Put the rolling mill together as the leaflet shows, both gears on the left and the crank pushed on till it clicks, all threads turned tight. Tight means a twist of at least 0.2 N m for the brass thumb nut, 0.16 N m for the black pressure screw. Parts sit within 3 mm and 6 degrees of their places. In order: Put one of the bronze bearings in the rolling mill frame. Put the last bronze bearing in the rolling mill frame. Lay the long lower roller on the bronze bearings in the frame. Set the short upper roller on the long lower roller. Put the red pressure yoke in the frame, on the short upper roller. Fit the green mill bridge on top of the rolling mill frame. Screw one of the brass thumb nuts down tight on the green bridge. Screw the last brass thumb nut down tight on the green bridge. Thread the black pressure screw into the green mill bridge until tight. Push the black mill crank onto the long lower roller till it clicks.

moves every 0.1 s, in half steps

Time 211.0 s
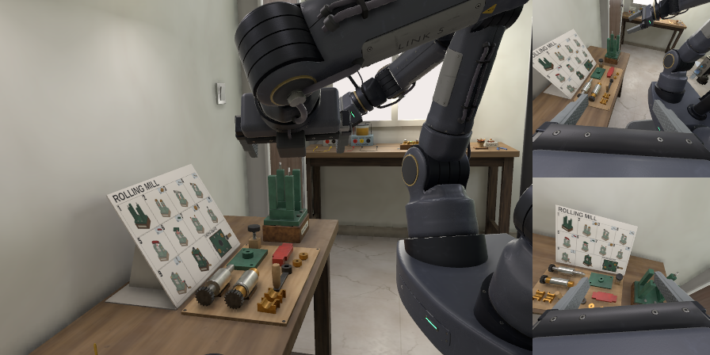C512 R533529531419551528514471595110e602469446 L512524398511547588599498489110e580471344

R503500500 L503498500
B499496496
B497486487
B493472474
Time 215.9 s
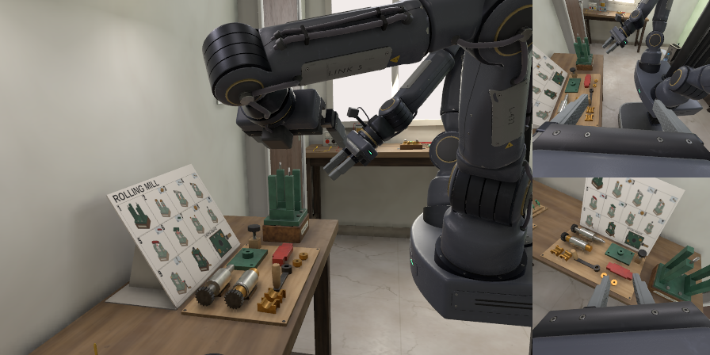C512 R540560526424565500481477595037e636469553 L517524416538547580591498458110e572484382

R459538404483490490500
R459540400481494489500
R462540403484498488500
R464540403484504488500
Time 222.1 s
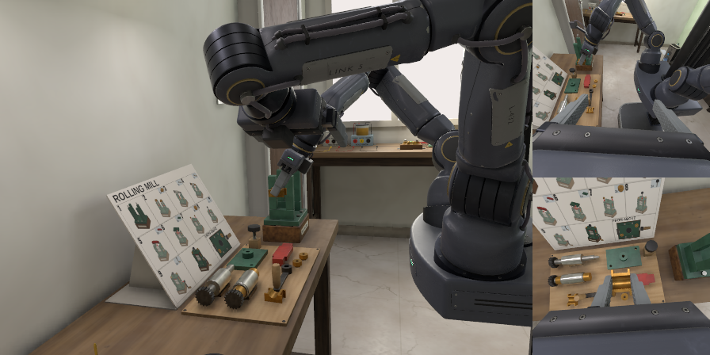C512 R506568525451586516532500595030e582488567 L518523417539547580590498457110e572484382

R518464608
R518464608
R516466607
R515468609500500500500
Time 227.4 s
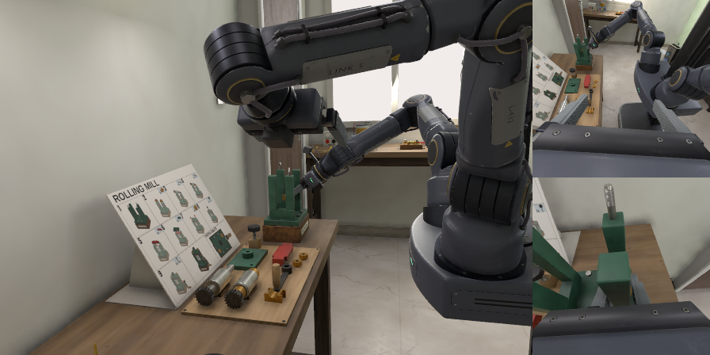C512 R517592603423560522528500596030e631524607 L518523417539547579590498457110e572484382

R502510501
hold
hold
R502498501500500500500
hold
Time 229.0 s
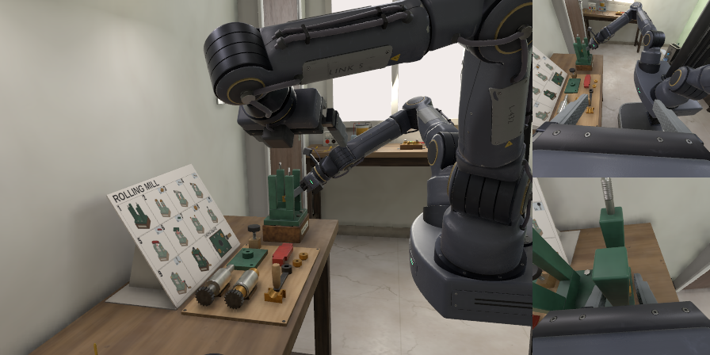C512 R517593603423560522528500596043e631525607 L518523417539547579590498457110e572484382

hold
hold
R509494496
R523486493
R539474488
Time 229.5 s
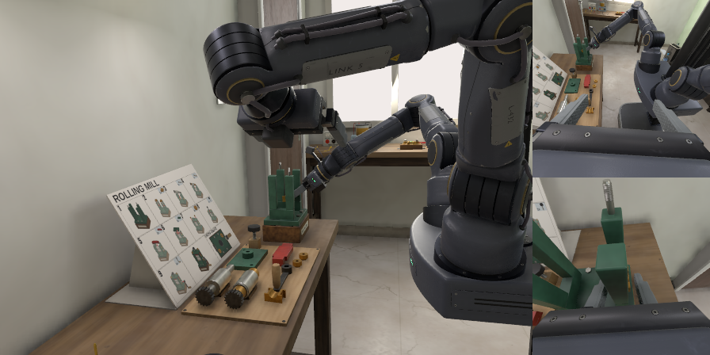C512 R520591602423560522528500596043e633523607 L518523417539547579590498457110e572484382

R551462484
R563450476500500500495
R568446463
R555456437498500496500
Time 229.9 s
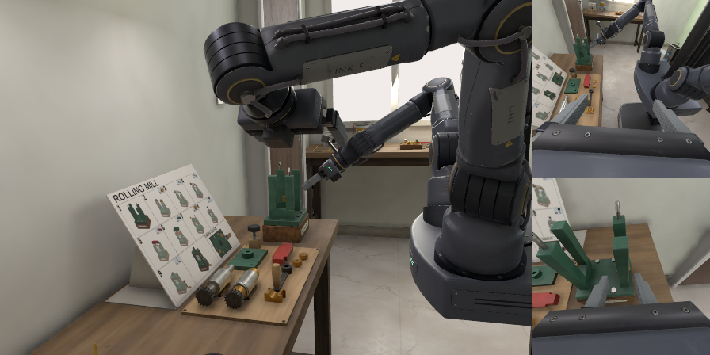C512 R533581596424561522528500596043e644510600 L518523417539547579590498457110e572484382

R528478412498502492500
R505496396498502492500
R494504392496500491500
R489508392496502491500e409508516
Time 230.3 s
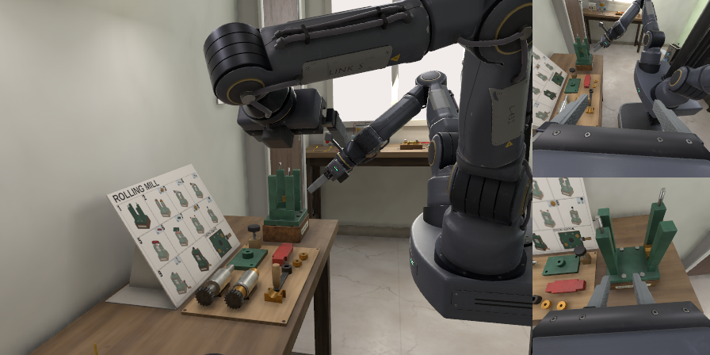C512 R534580573428566522529500596038e637505598 L518523417539547579590498457110e572484382

R487510392496502491500e391516515
R485512391496500491500e375520508
R485512396498502492500e366520495
R483514390496502491500e356524480
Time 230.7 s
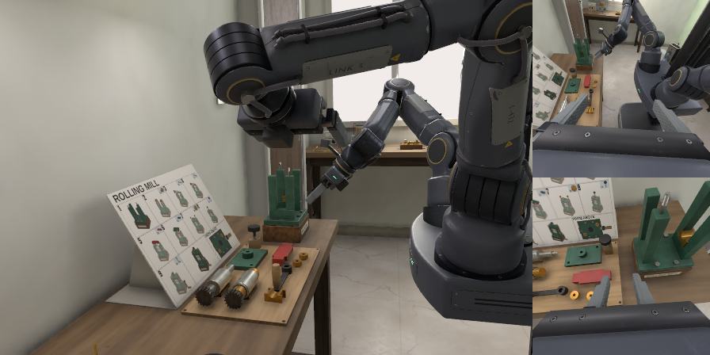C512 R530583550433571521531500595038e610509600 L518524417539547579590498457110e572484382

R481512394496500491500e360524462
R480512396498500492500e363524449
R481514394498502492500e366526435
R480516391496502491500e377528425
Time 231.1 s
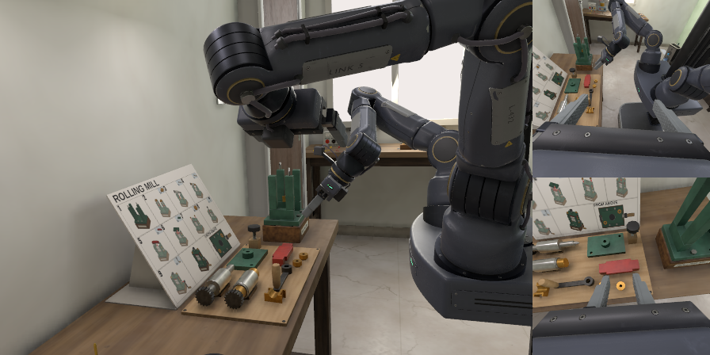C512 R526586528438576521532500595038e581514589 L518524417538547579590498457110e572484382

R479516393496500491500e393528418
R479516393496500491500e404528411
R478518395496502491500e416528406
R478518399496502491500e430528406
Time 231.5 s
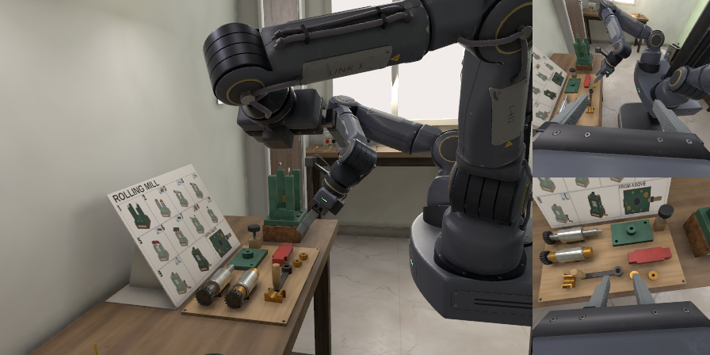C512 R521590505444580520533500594038e560520571 L518524417539547579590498457110e572484382

R477520396496502491500e437530405
R476522398498500492500e446532406
R475524400498500492500e457532407
R473530403495502492500e466534412
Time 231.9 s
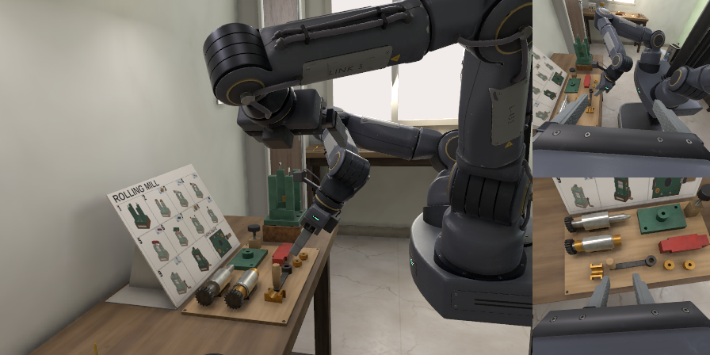C512 R515596482450584519534499594038e548527550 L518524417539547579590498457110e572484382

R472536409495502492500e473536417
R473536431497500494500e481534433
R478532459
R485520486
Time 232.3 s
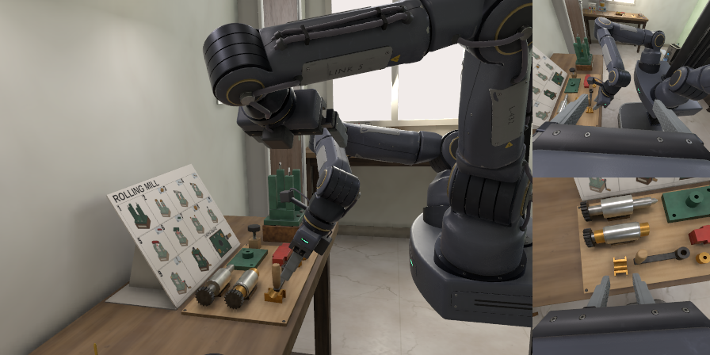C512 R509603469454587518535499594038e543534535 L518524417539547580590498457110e572484382

hold
hold
hold
R502498501
R499502502
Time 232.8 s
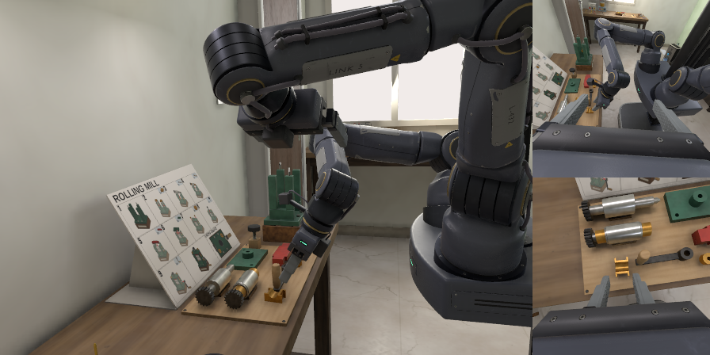C512 R509604469453587518535500594038e543535535 L518523417539547580590498457110e572484382

R490516506
R482530510
R481534509499500502500
R483530506
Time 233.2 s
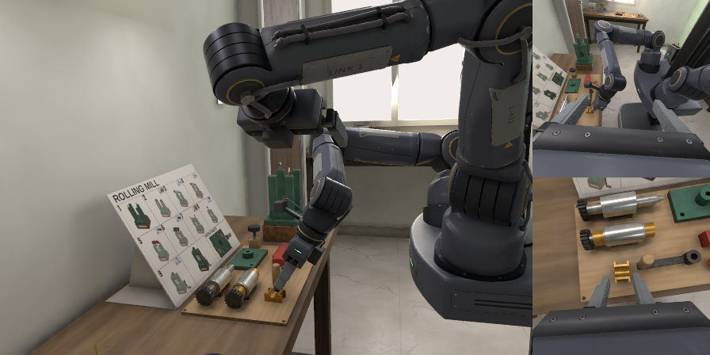C512 R506609471453587518535500594038e543538535 L518523417539547580590498457110e572484382

R490516506
R498504503
hold
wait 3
R502500501
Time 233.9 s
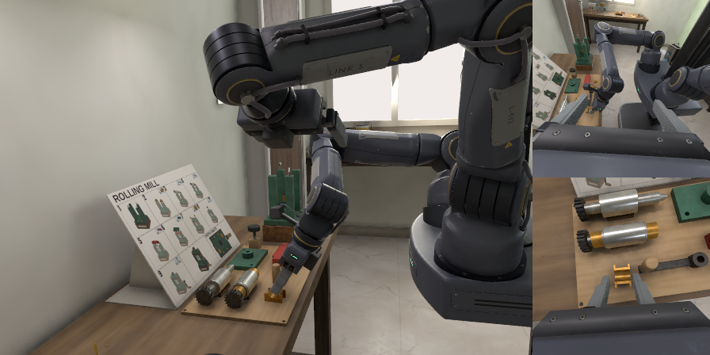C512 R504612471453586517535500594038e543539535 L518523417539547580590498457110e572484382

R501502503
R499506502
R498508503
R498508503
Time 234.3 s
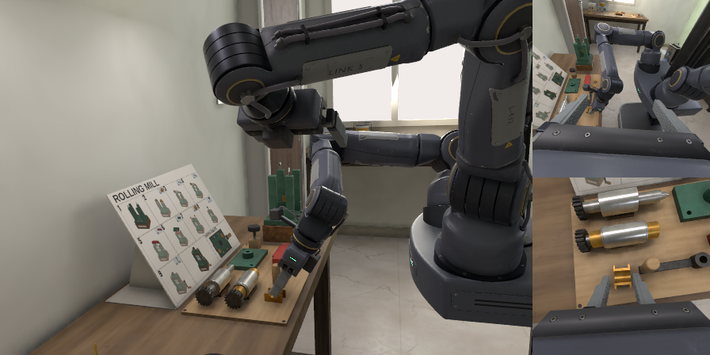C512 R503613471453586517535500594038e542540535 L518523417539547580590498457110e572484382

R496506502
R496506502
R498506503
R498506503
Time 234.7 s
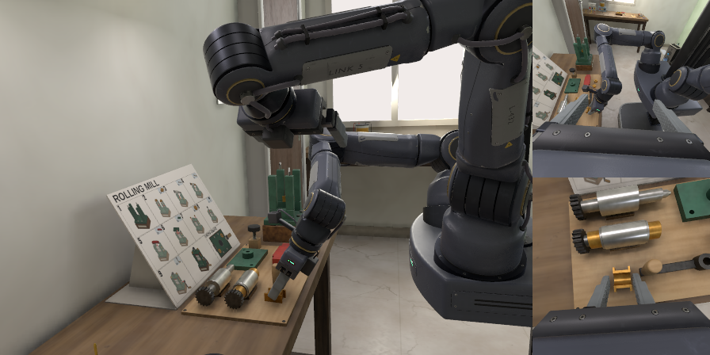C512 R502615472453586517535500594038e542541535 L518523417539547580590498457110e572484382

R497506501
R497508501
R499508502
R500506504
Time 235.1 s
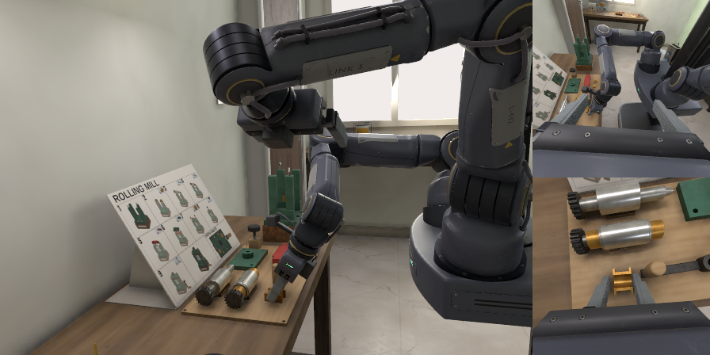C512 R501617472453586517535500594038e542542535 L518523417539547580590498457110e572484382

hold
R500500500
R500500500
hold
hold
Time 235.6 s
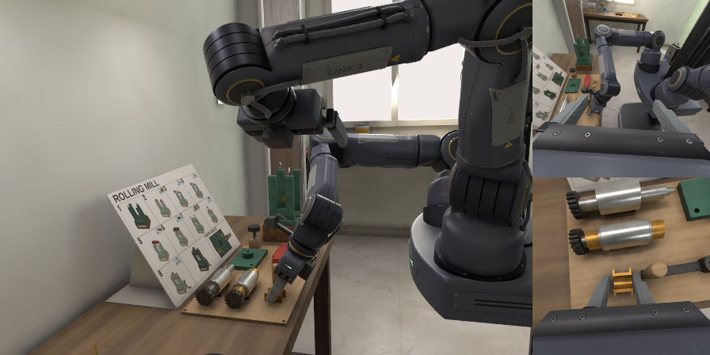C512 R501618472453586517535500594038e542542535 L518523417539547580590498457110e572484382

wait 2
R503498502500500500491
hold
R502498501
hold
R502498501500500500497
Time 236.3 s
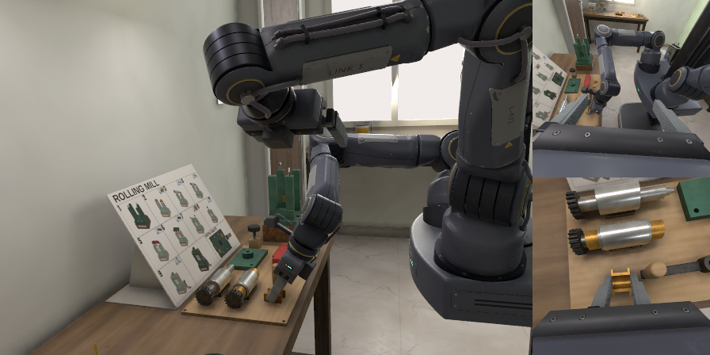C512 R501618472453587518535500594030e542542535 L518523417539547580590498457110e572484382

hold
R502498501500500500508
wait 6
R502472501
R502442501e503474506
R502414504e506460513
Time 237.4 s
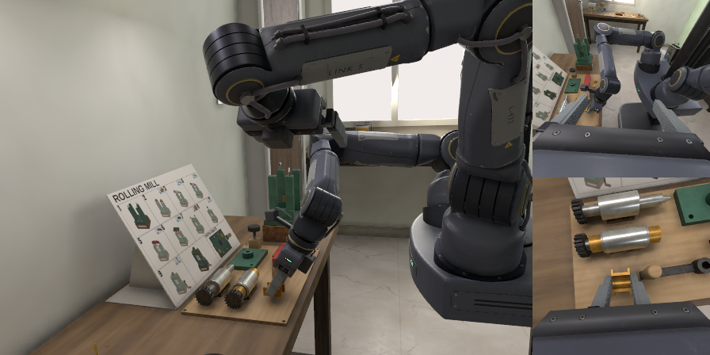C512 R501612472453587517535500594030e543539536 L518523417539547580590498457110e572484382

R504396509500498500500e510446518
R504388516e515438523
R504394525500498500500e518444529
R507406548
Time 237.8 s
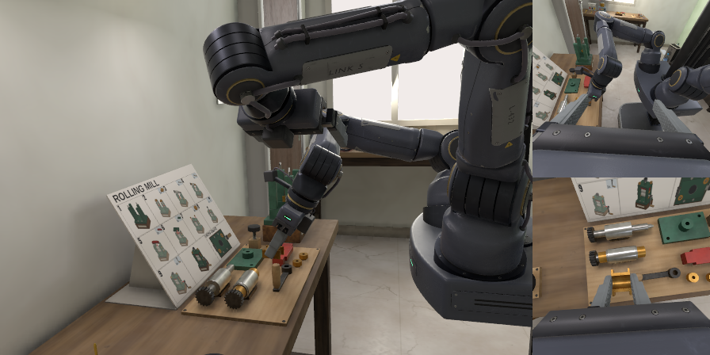C512 R501589475453587517533500594030e546527541 L518523417539547580590498457110e572484382

R509422572
R509436591500498500500
R509448598e543472588
R510456601e548480588
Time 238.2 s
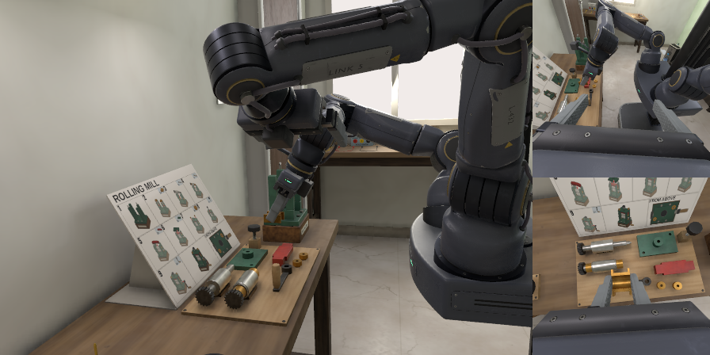C512 R503575493453587516532500595030e554518559 L518523417539547580590498457110e572484382

R509458603502498501500e554480585
R512460602e562480580
R511460604e568482577
R512462607500500500500e572486575
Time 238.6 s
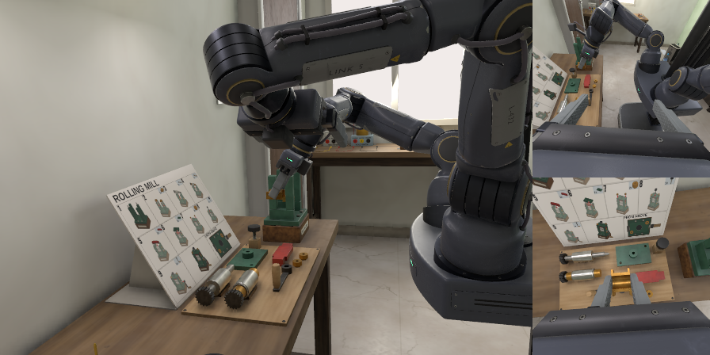C512 R505567515452586516531500595030e567514576 L518524417539547580590498457110e572484382

R511464608500498500500e575490570
R510466606e576492561
R511468604e575496554
R510470606e576500549
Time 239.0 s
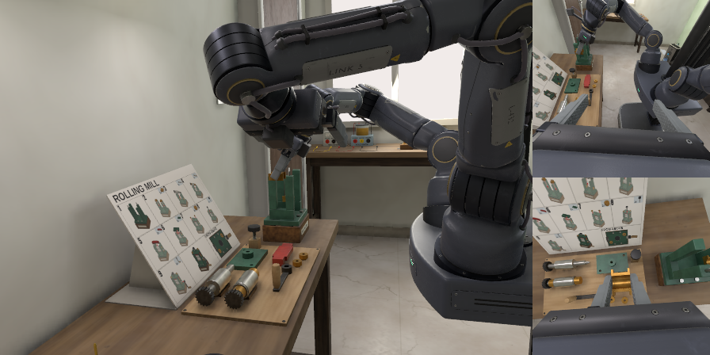C512 R507559538452586515530500595030e584512590 L518523417539547580590498457110e572484382

R511474611500498500500e576502545
R511476608e570508539
R512480607
R511490604
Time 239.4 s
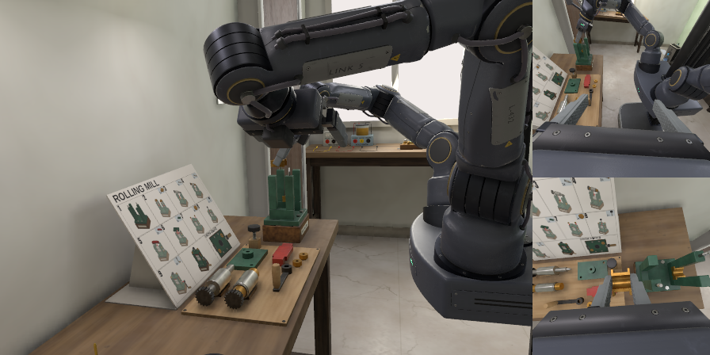C512 R509555562452587514529500596030e600514599 L518523417539547580590498457110e572484382

R508498597502498501500
R508512570
R505520538e515524514
R504514514e502518508
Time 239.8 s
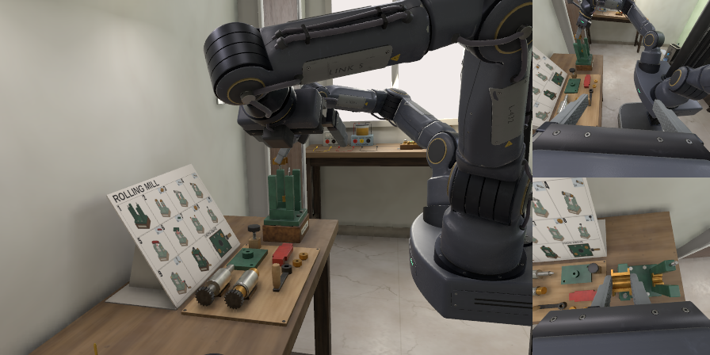C512 R510557577452586514528500596030e608517603 L518523417539547579590498457110e572484382

R502504504e499506502
R503498499
hold
R501500498
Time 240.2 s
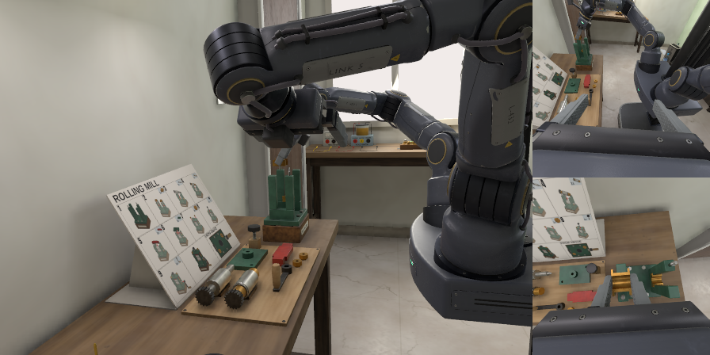C512 R510558577452586514528500596030e608518603 L518523417539547579590498457110e572484382

R501512498
R503524499
R503530499
R502532501
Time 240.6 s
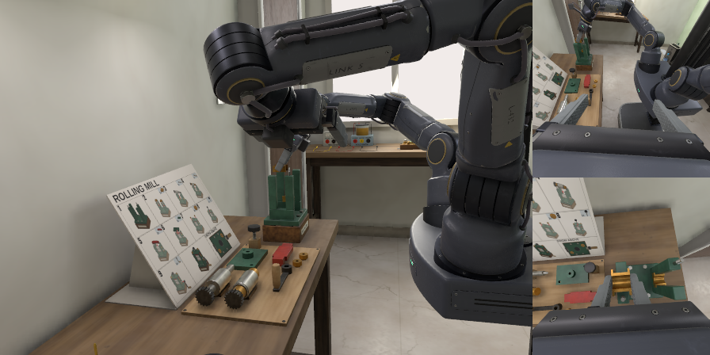C512 R510563577452586514528500596030e608520604 L518523417539547579590498457110e572484382

R503528499
R503524499498500499500
R503524499
R502528501501500503500
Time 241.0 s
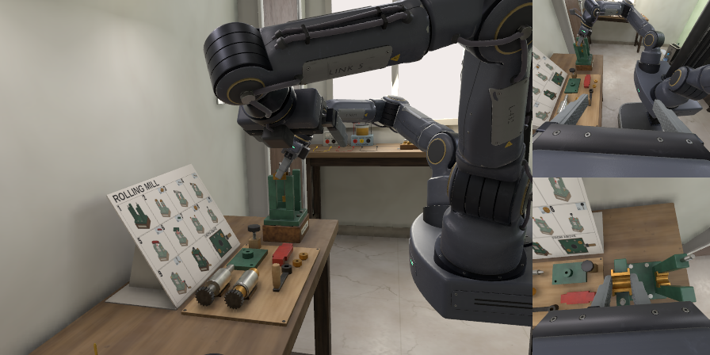C512 R510569577452587514528500596030e608522605 L518523417539547579590498457110e572484382

R502530501504502514500e513524510
R502526501508500526500e527528513
R502524501510500534500e533532515
R502526501509500536500e533538515
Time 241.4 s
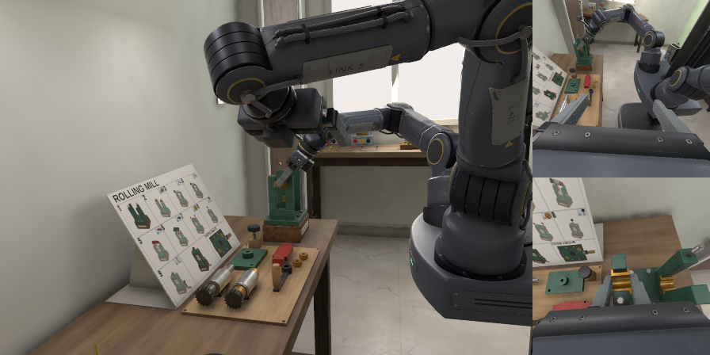C512 R510575578436575519528500596030e613528607 L518523417539547579590498457110e572484382

R503528499509500536500e530552516
R503528499509500533500
R504532498505500519500
R504536498
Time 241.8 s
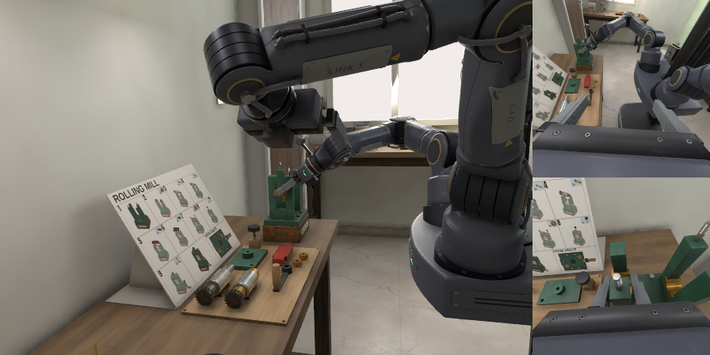C512 R509582577423560522528500596030e618539610 L518523417539547579590498457110e572483382

R505542499
R505542499500500500500
R504536500
R505528499
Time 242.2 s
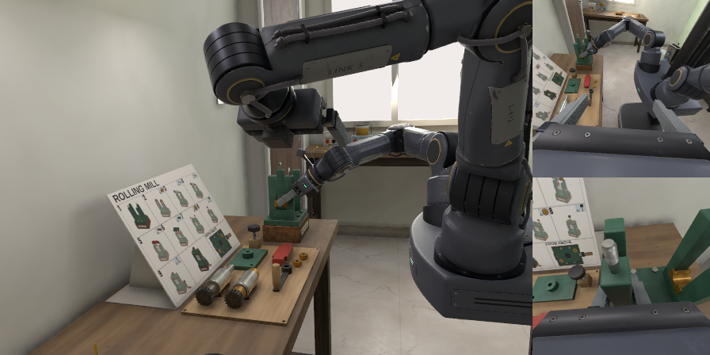C512 R509590577423560522528501596030e617546610 L518523417539547579590498457110e572483382

R504520500
R504516500
R504508500
hold
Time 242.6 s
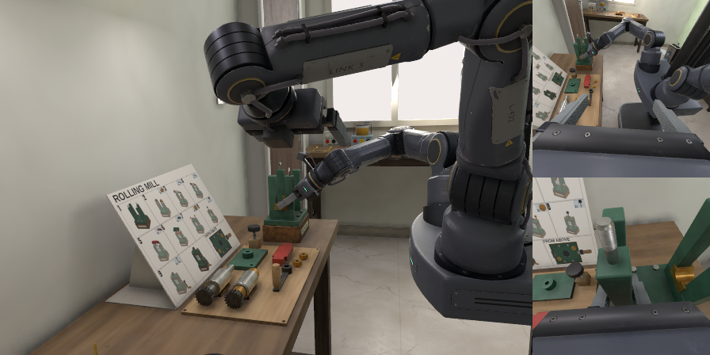C512 R510593577423560522528500596030e617548610 L518523417538547580590498457110e572483382

hold
R500496500500500500500
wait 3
R502498501500500500513
hold
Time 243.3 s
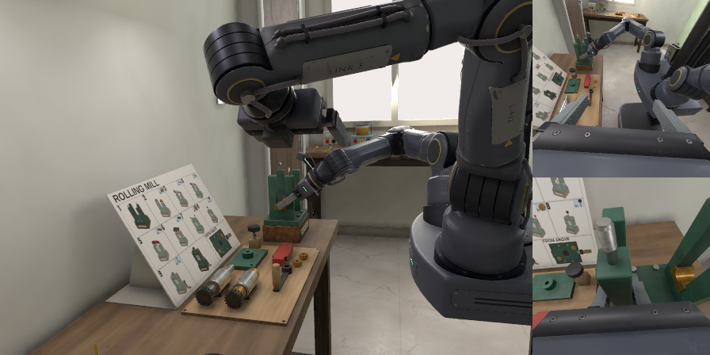C512 R509593577423560522528500596030e617548610 L518523417539547579590498457110e572483382

hold
hold
hold
hold
hold
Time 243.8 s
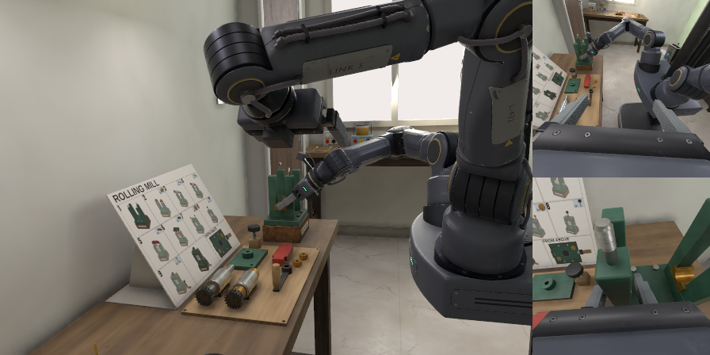C512 R509593578423560522528500596043e617548610 L518523417539547579590498457110e572483382

R512494495
R526488492
R542474488
R555462486
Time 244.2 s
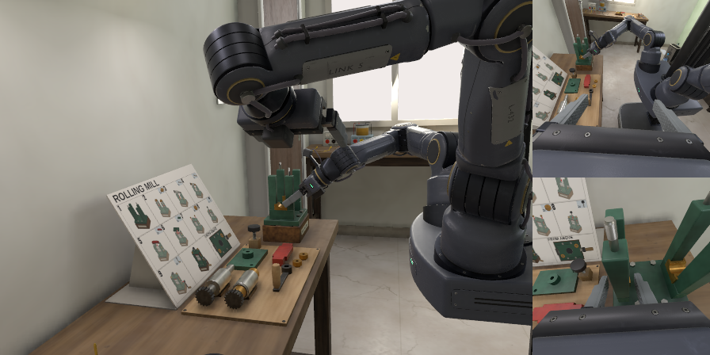C512 R516589576423560522528500596043e621546611 L518523417539547579590498457110e572483382

R562452478501500498500
R562448469502498497504e535446495
R540458452508492491500e493444491
R506478434516484484500e437446489
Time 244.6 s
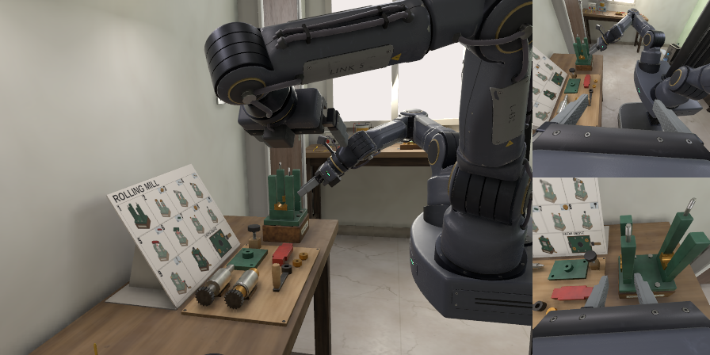C512 R526580567425563522524495597046e626534610 L518523417538547579590498457110e572484382

R480492423521480480500e398450484
R469500426521478480500e391460476
R464502428519476479500e392466467
R464504430519478479500e398474464
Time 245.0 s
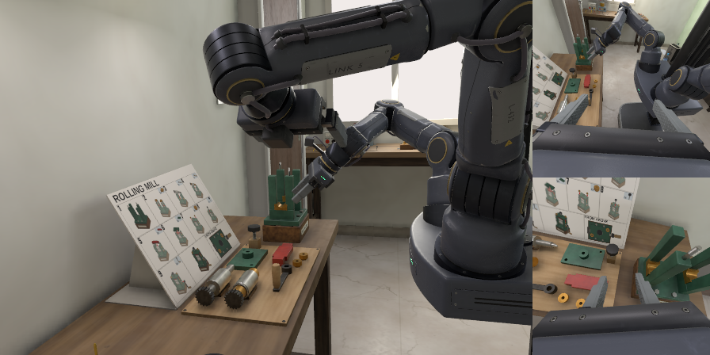C512 R519580551432570520506478597047e604525605 L518523417539547579590498457110e572483382

R463506429519476479500e402482458
R461508428517474480500e407488452
R461508433517474480500e416492450
R459508432517474480500e419496448
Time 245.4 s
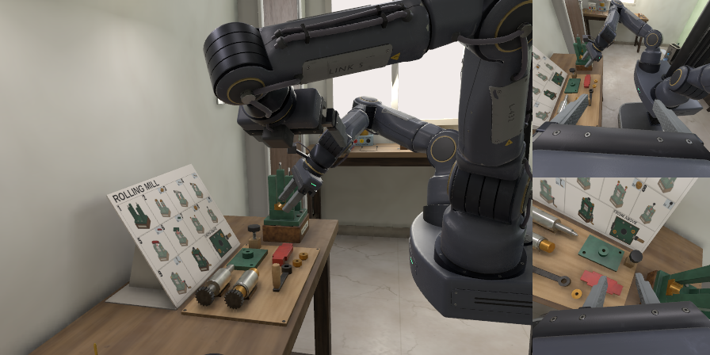C512 R510582536440578518483465592047e583522595 L518523417539547579590498457110e572483382

R461510433516474481500e426502447
R459510432516474481500e428506444
R458508433514472480500
R458510433513472482500
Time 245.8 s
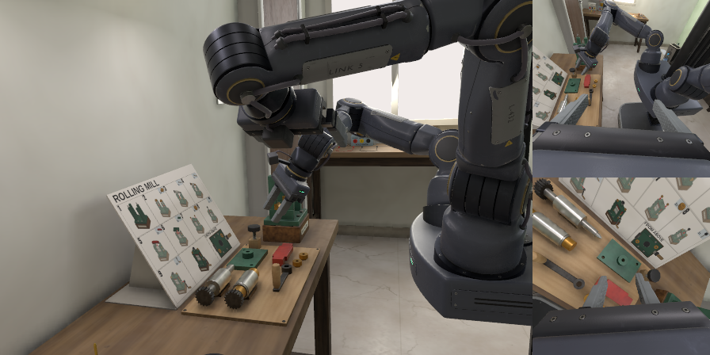C512 R500584522449584516459460582047e568522582 L518523417539547579590498457110e572483382

R460510435512472484500
R460510435513470482500
R459512436511470481500e450522436
R459514436510470483500e454526436
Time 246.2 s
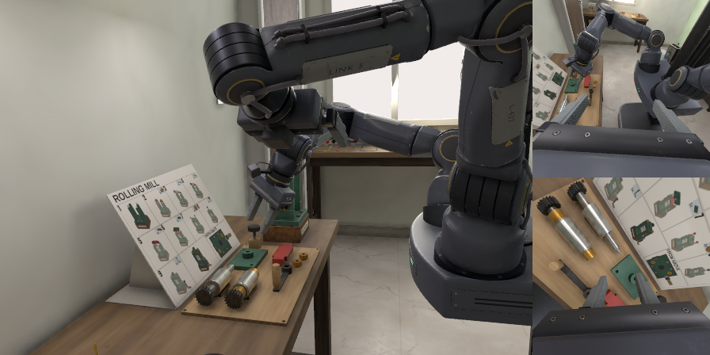C512 R491587507458590514437460567047e556525568 L518523417539547580590498457110e572483382

R459516436509470484500e457524431
R457516435507468483500e460524426
R458518438507468483500e464526423
R457520440507468483500e469526419
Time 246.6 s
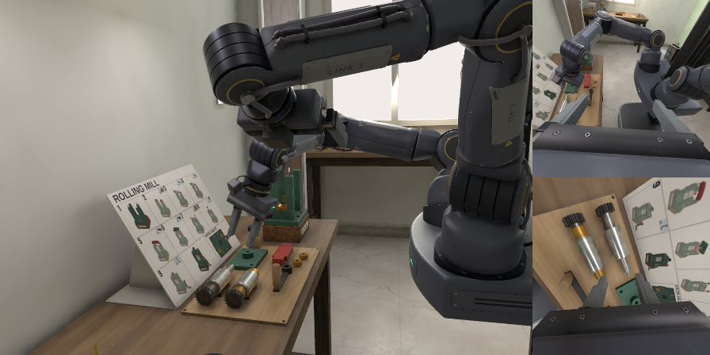C512 R481591493467594511419466547047e548530552 L518523417539547580590498457110e572483382

R457526442507468483500e474532418
R458532445506468485500
R466532459503476490500
R478530478500486496500
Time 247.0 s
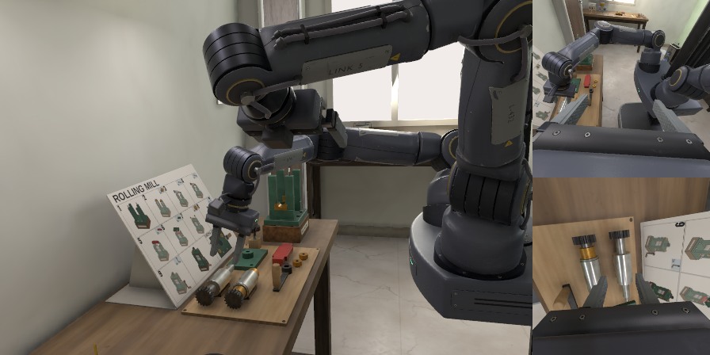C512 R473598483475596509408474529047e543537534 L518524416539547580590498457110e572483382

R490518494
R497506501500498500500
hold
hold
hold
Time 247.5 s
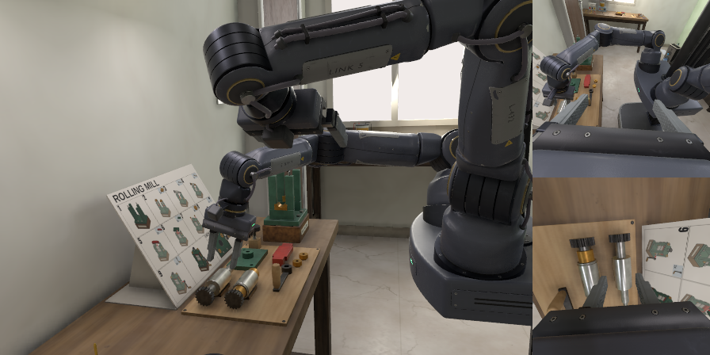C512 R472600482475597508407474527047e542539532 L518523417539547580590498457110e572483382

hold
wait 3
R495518504
R490540506
R487554506
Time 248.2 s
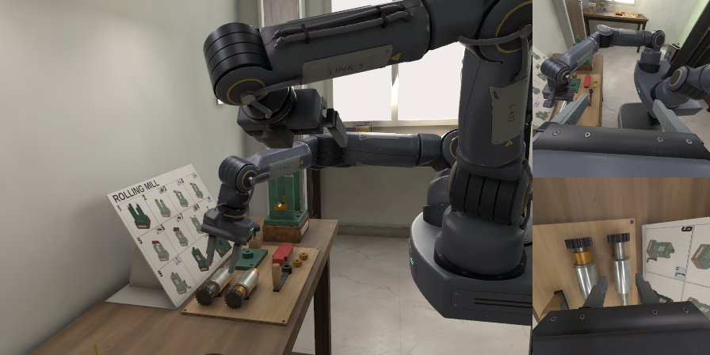C512 R470605483475597508407474528047e542541531 L518523417539547580590498457110e572483382

R487554506499498502500
R490544506
R492530505
R498514503
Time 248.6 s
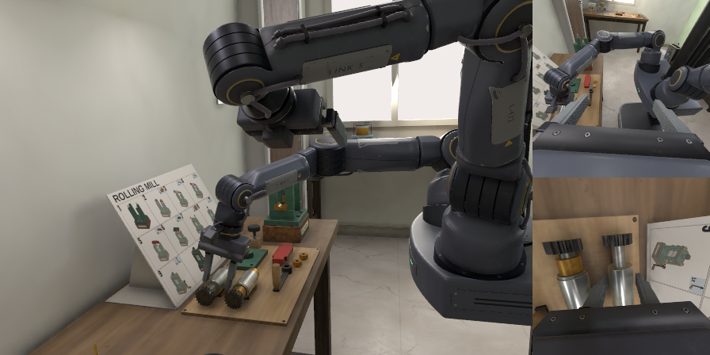C512 R467614484475596508407474527047e542547530 L518523417539547580590498457110e572483382

hold
hold
R503498499
hold
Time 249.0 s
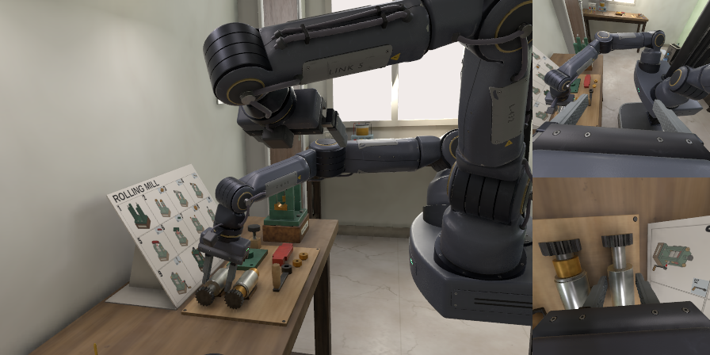C512 R467615484475596508407474527047e542547530 L518523417539547580590498457110e572483382

hold
hold
R503498499
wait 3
R502498501498500499486
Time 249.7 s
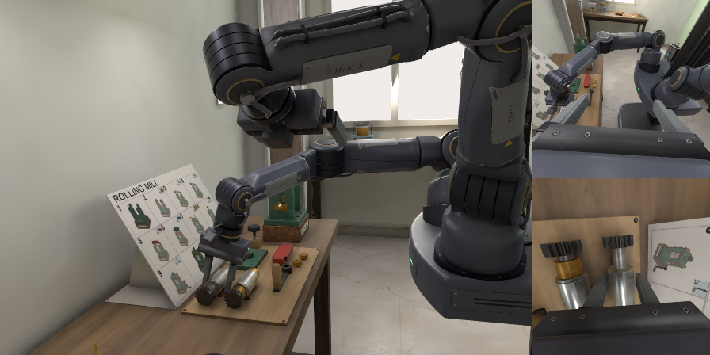C512 R467615483475596508407474527047e542548529 L518523417539547580590498457110e572483382

hold
hold
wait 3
R503498502500500500490
hold
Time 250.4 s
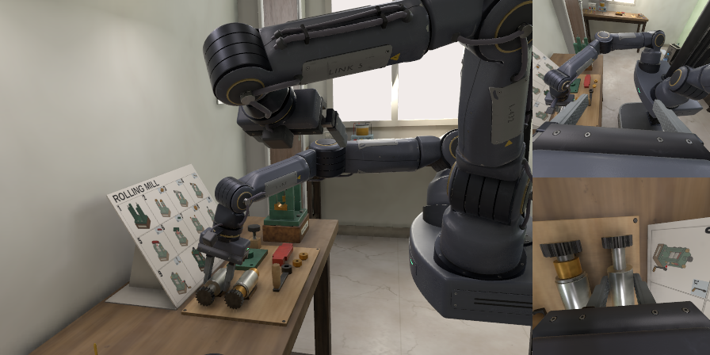C512 R467615483475597507407474527039e542548529 L518523417539547580590498457110e572483382

hold
R503474502
R505446508
R509412524
R521392543
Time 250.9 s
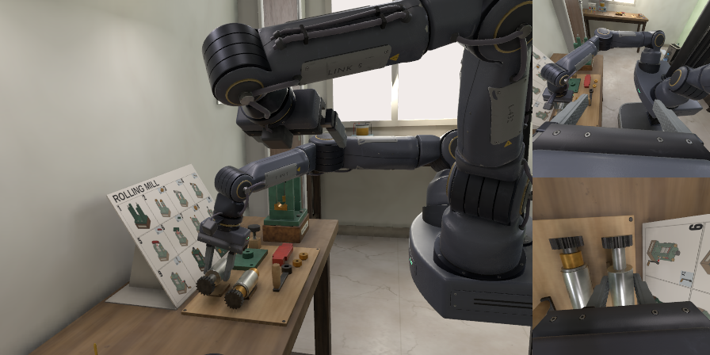C512 R468607485475597507407474527039e542542533 L518524417539547580590498457110e572483382

R531400562
R534412576
R538428585e525464584
R541432589
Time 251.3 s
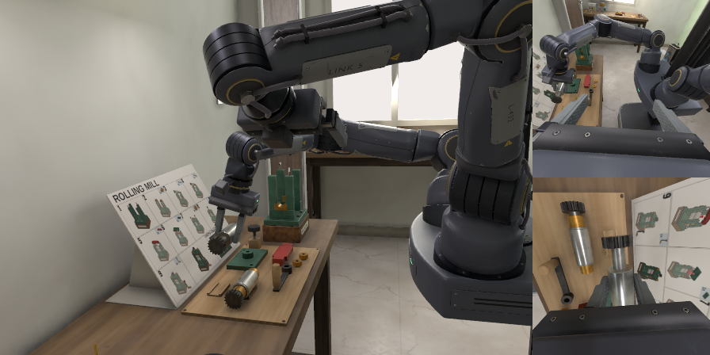C512 R475589500475597507407474527039e547532550 L518523417539547580590498457110e572483382

R542438590
R543440593
R542444590
R541446592
